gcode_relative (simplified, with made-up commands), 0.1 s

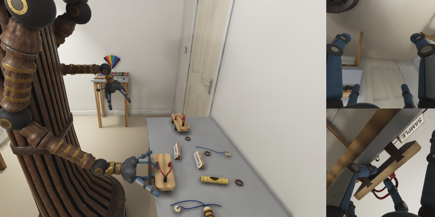R 492 -246 48, 98 1 -18, 18 0 98, 31, tips 0 -26 178, 146 0 158, -1 25 178, -138 0 164. L 238 425 164, 23 26 -94, -87 48 -8, 195, tips 0 110 179, 110 0 179, 0 -110 179, -110 0 179. Base. Camera 401 -904 757, 14 88 -45, 99 -13 6

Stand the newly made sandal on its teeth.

T1 G91 G1 X-8.6 Y0.2 Z3.0 A0.0 B0.0 C0.0 S31.6
